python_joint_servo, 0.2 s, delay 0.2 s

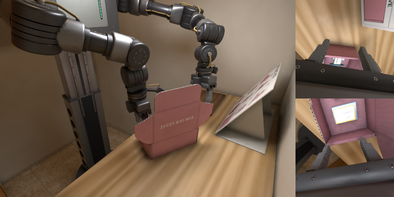R joints 76 4 -105 82 -67 -12 97, 492 -22 115, 3 8 -100, 94 -35 0, 70. L joints 73 33 -91 77 -68 -10 21, 589 257 142, 10 -11 -99, 93 -34 14, 70. Torso joints 932. Base. Camera 887 -366 488, -65 62 -45, 70 71 -3
right.servo_j([1.322, 0.078, -1.837, 1.424, -1.166, -0.210, 1.689])
right.gripper.move(0.070)
left.servo_j([1.279, 0.577, -1.591, 1.349, -1.183, -0.183, 0.369])
left.gripper.move(0.070)
torso.move(0.932)
base.move(0.000, 0.000, 0.000)

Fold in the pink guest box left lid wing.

right.servo_j([1.304, 0.076, -1.847, 1.394, -1.145, -0.213, 1.662])
left.servo_j([1.308, 0.461, -1.616, 1.131, -1.207, -0.108, 0.286])
base.move(0.000, 0.000, 0.001)
